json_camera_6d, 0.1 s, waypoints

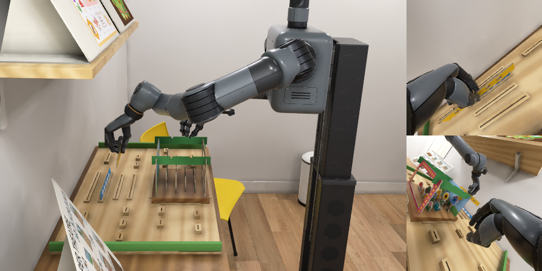R -58 -5 1864, -41 91 -8, -61 -34 -72, 16, tips 17 29 124, 25 62 125, 6 62 125, -12 33 67. L -284 47 1586, 2 95 32, 100 -2 -1, 0, tips 17 -37 124, 24 -52 123, 6 -50 120, -12 -33 68. Base. Camera 704, 3 -95 -31
{"right": {"position": [-0.058, -0.005, 1.864], "rotation": [0.678, 0.247, -0.692, -0.609, -0.338, -0.717], "gripper": 0.016, "thumb": [0.017, 0.029, 0.124], "index": [0.025, 0.062, 0.125], "middle": [0.006, 0.062, 0.125], "ring": [-0.012, 0.033, 0.067]}, "left": {"position": [-0.284, 0.047, 1.586], "rotation": [0.005, -0.319, 0.948, 1.000, -0.019, -0.012], "gripper": 0.000, "thumb": [0.017, -0.037, 0.124], "index": [0.024, -0.052, 0.123], "middle": [0.006, -0.050, 0.120], "ring": [-0.012, -0.033, 0.068]}, "base": [0.000, 0.000, 0.000]}

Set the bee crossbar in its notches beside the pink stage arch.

{"right": {"position": [-0.058, -0.006, 1.864], "rotation": [0.678, 0.248, -0.692, -0.609, -0.338, -0.717], "gripper": 0.017, "thumb": [0.017, 0.029, 0.124], "index": [0.025, 0.062, 0.125], "middle": [0.006, 0.063, 0.125], "ring": [-0.012, 0.033, 0.068]}, "left": {"position": [-0.259, 0.033, 1.582], "rotation": [0.019, -0.318, 0.948, 1.000, 0.008, -0.017], "gripper": 0.000, "thumb": [0.020, -0.063, 0.113], "index": [0.023, -0.043, 0.118], "middle": [0.006, -0.040, 0.114], "ring": [-0.012, -0.033, 0.068]}, "base": [0.000, 0.000, -0.001]}
